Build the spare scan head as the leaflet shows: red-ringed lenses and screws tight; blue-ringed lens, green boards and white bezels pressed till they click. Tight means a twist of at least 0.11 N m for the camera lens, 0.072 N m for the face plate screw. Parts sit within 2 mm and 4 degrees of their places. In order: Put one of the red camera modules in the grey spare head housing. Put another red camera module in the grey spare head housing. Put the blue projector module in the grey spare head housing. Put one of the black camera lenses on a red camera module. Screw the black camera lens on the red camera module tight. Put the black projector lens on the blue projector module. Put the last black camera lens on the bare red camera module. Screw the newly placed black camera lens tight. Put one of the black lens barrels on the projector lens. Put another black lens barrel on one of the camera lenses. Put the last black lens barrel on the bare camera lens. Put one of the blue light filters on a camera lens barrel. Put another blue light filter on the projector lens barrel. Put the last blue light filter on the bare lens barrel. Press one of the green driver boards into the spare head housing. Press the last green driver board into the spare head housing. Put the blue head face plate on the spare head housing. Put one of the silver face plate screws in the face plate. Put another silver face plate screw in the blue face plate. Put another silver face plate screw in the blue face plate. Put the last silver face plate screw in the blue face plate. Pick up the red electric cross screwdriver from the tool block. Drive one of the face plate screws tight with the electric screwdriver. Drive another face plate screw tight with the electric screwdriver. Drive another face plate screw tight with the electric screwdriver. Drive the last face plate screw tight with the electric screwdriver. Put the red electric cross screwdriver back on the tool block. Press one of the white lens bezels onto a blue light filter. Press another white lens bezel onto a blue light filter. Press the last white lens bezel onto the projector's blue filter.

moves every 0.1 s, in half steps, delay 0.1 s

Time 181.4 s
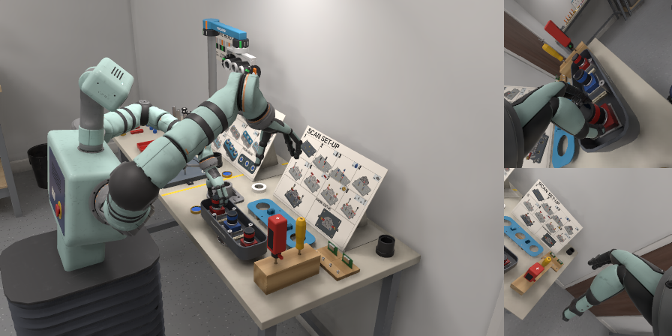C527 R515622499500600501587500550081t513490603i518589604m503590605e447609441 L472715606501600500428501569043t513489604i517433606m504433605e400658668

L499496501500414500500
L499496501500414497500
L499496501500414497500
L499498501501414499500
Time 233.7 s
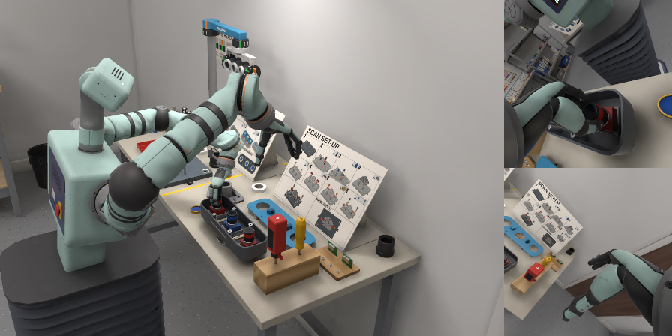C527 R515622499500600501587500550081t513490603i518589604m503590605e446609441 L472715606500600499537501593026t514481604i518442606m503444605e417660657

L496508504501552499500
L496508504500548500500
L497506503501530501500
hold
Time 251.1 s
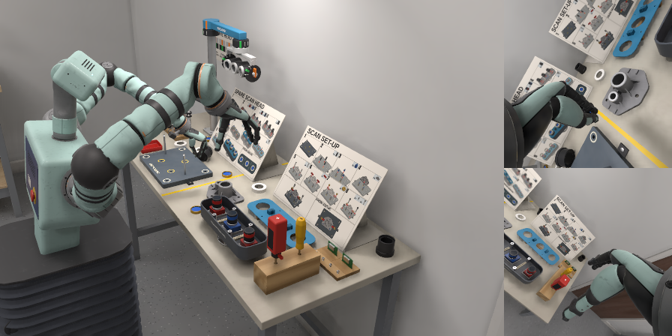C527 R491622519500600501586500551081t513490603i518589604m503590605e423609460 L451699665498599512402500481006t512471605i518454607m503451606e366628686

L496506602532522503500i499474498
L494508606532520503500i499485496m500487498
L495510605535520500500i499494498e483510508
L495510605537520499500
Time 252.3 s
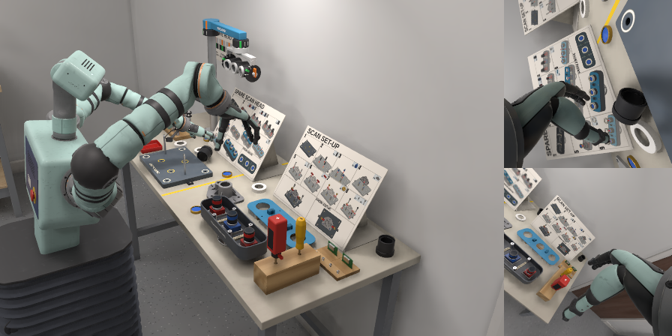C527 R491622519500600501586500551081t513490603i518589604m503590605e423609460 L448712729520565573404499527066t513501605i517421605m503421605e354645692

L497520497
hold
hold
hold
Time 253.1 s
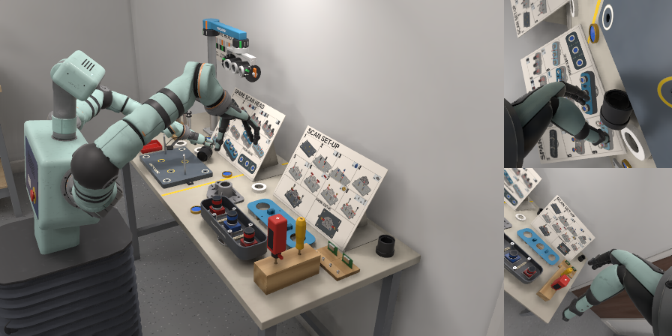C527 R491622519500600501586500551081t513490603i518589604m503590605e423609460 L449720729521563574404500527066t513501605i517421605m503421605e354653693

L501536499500498500500
L499526499
L497520500
L499518499
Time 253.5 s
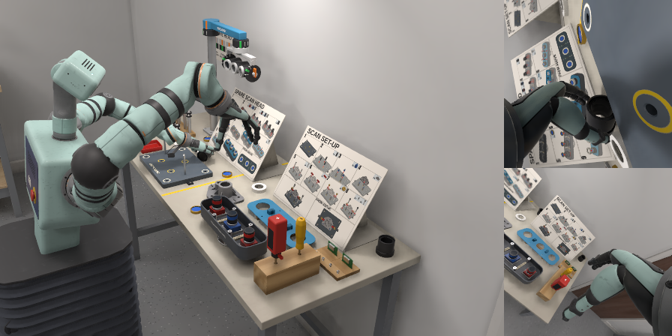C527 R491622519500600501586500551081t513490603i518589604m503590605e423609460 L449728729520563575403500526066t513501605i517421605m503421605e356660692

L499514499
L499508499
hold
hold
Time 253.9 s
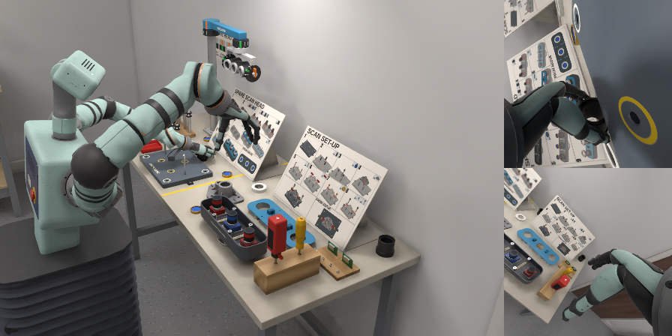C527 R491622519500600501586500551081t513490603i518589604m503590605e423609460 L449731729520563575403500526066t513501605i517421605m503421605e357663692

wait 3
L497498500
hold
hold
Lt500498500i500502500m500503500
Lt500496500i500505500m500505500
hold
Lt500496500i500505500m500505500
Lt500496500i500505500m500505500
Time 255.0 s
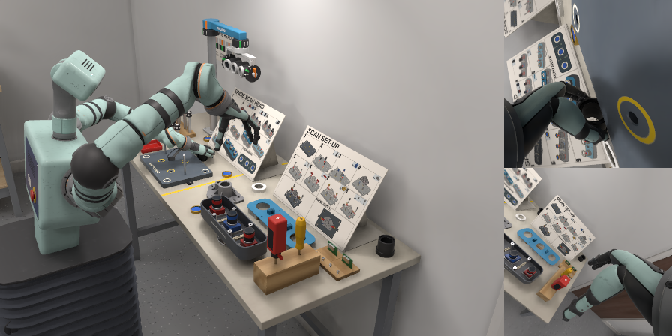C527 R491622519500600501586500551081t513490603i518589604m503590605e423609460 L449731729520563575403500526059t513497605i517426605m503426605e357663692

Lt500496500i500505500m500505500
Lt500496500i500505500m500505500
Lt500496500i500505500m500505500
Lt500501500i500505500m501500500
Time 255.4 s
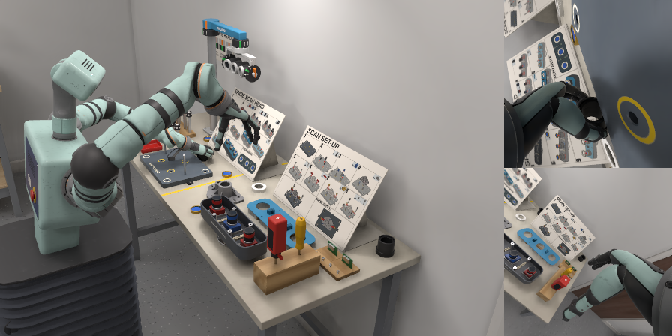C527 R491622519500600501586500551081t513490603i518589604m503590605e423609460 L449731729520563575403500526050t513494605i517432605m503431605e357663692

Lt500499500i500501500m500501500
Lt500488499i500506499m500504499
Lt501477497i500512498m500508498
Lt502471495i500517497m500510498
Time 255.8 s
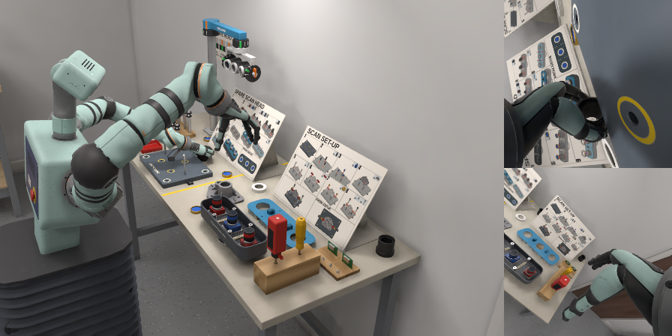C527 R491622519500600501586500551081t513490603i518589604m503590605e423609460 L449731729520563575403500526047t513493605i517433605m503432605e357663692

hold
Lt501471494i499519496m501512497
hold
hold
hold
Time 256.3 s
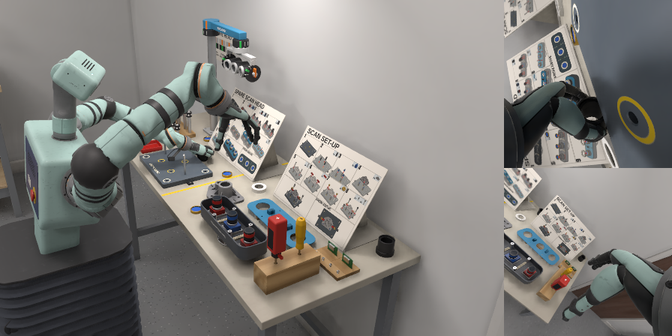C527 R491622519500600501586500551081t513490603i518589604m503590605e423609460 L449731729520563575403500526045t513491605i517434605m504433605e357663692

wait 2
L497492500e506492500
L497474500e504476502
L500450494497498500500
L507430475481494503500
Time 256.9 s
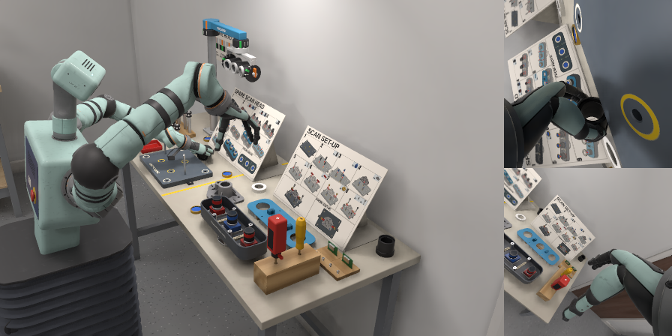C527 R491622519500600501586500551081t513490603i518589604m503590605e423609460 L449729730520563575403500526045t513491605i517434605m504433605e357661692

L513420452467490508500
L517430430463488510500
L521450413464488508500
L524464405469488507500
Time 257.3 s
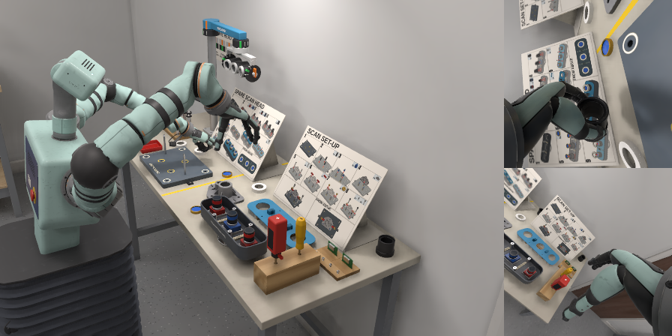C527 R491622519500600501586500550081t513490603i518589604m503590605e423609460 L452715720513578562402501520045t513491605i517434605m504433605e360643691

L526472401471490507500e539462480
L524476399471492504500
L523478398473492503500
L521482399473492503500
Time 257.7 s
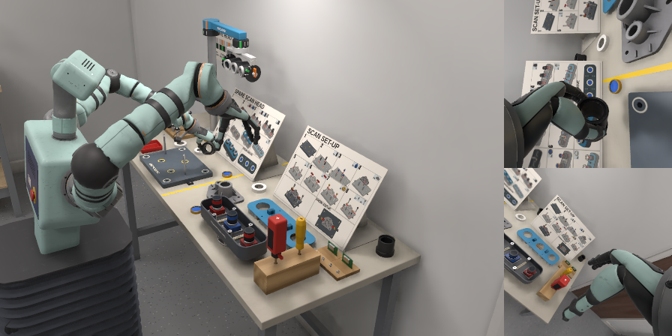C527 R491622519500600501586500551081t513490603i518589604m503590605e423609460 L458709698506590543401500512045t513491605i517434605m504433605e367634687

L523480401473492503500
L524480402473492503500e541488479
L523480401472492502500e539486478
L523480401470492500500e536488478
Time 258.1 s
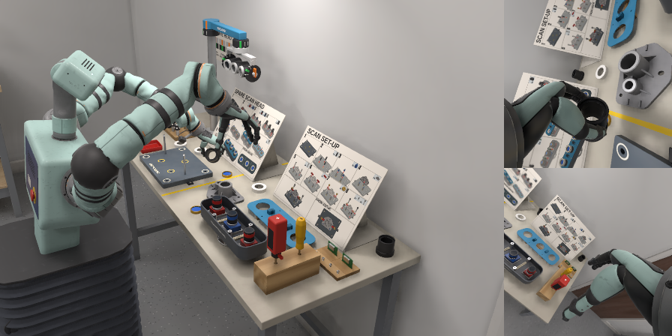C527 R491622519500600501586500551081t513490603i518589604m503590605e423609460 L463706675501597524400500505045t513491605i517434605m504433605e375631683

L521478402470490500500
L521480402470490500500
L521480405470492500500
L521478405472492499500
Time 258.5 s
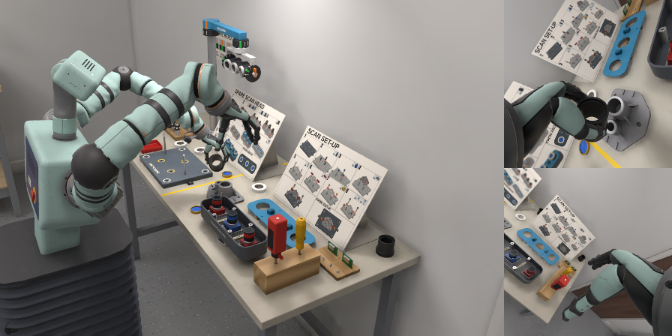C527 R491622519500600501586500551081t513490603i518589604m503590605e423609460 L469702652500600502400500498045t513491605i517434605m504433605e383629678

L523478403472492499500
L521478405472492499500e535498470
L520476403473492497500
L520476403475492496500
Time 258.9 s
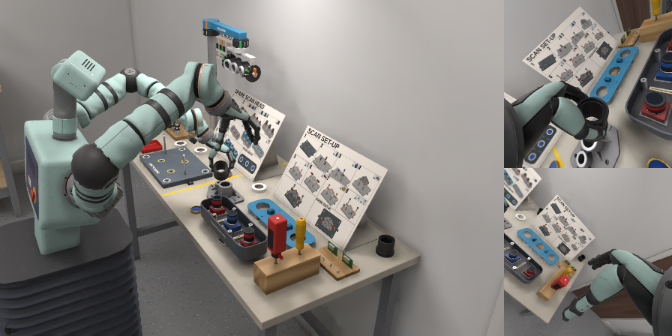C527 R491622519500600501586500551081t513490603i518589604m503590605e423609460 L475698630501598480400499491045t513491605i517434605m504433605e391629672

L520478403473492495500
L520482403472492496500
L520484403472490496500
L518490405469490493500
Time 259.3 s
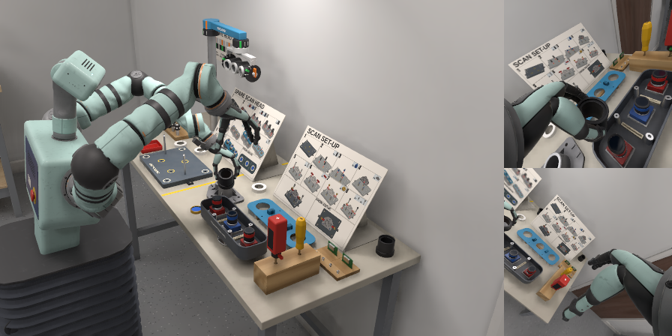C527 R491622519500600501586500551081t513490603i518589604m503590605e423609460 L481693607505592461401499485045t513491605i517434605m504433605e399630665

L518498407465490491500t503471494m500511498
L515518424462488491500
L510536445464488490500
L504538472476492492500e508582500
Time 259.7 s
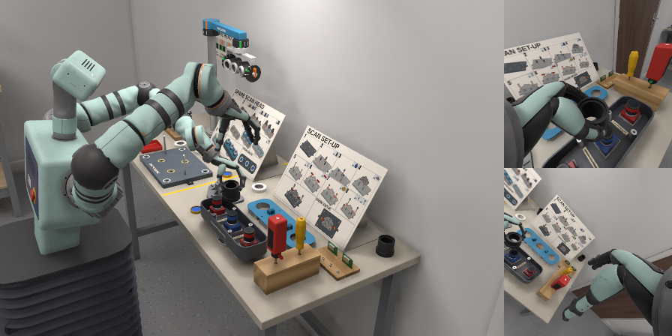C527 R491622519500600501586500551081t513490603i518589604m503590605e423609460 L486694586514579440403499477045t513491605i517434605m503433605e406640659

L499534496489496497500e501550501
L496520501496498498500e500526503
hold
hold
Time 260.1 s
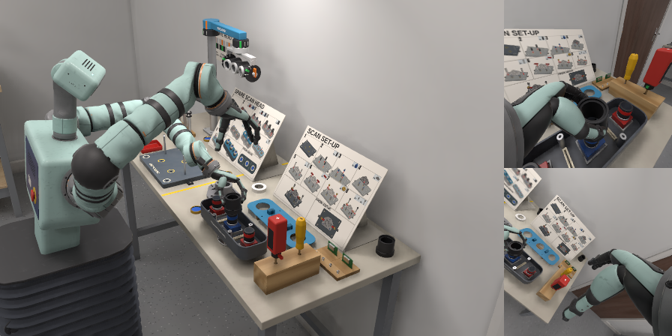C527 R491622519500600501586500551081t513490603i518589604m503590605e423609460 L487701582519571432404499473045t514491605i517434605m503433605e407653659

hold
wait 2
L497496503
L496498504
L497498503
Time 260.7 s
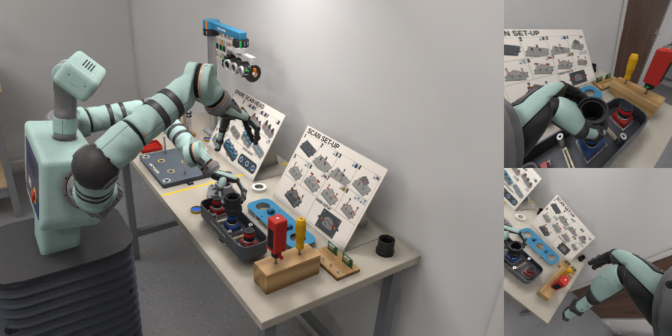C527 R491622519500600501586500551081t513490603i518589604m503590605e423609460 L487701582519571432404500473045t514491605i517434605m503433605e407653659

hold
Lt501471494i500518496
hold
L496498498503500500500
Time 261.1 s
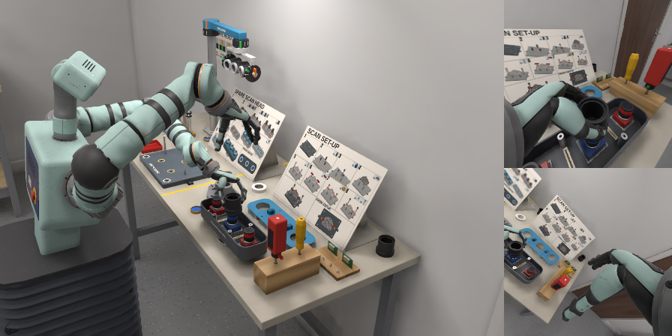C527 R491622519500600501586500551081t513490603i518589604m503590605e423609460 L487701583519571432404500473045t514491605i517434605m503433605e407653659

L496502498507500502500
L496504498507500502500
L494504497507500502500
L496506498
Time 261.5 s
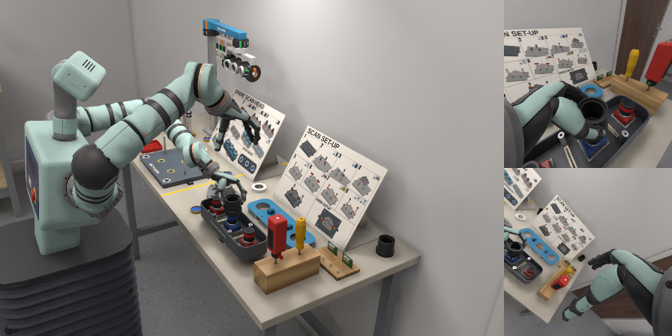C527 R491622519500600501586500551081t513490603i518589604m503590605e423609460 L487703582518574435404500473045t513491605i517434605m503433605e408652658

L497506500
L497508500
L497510500
L497510500
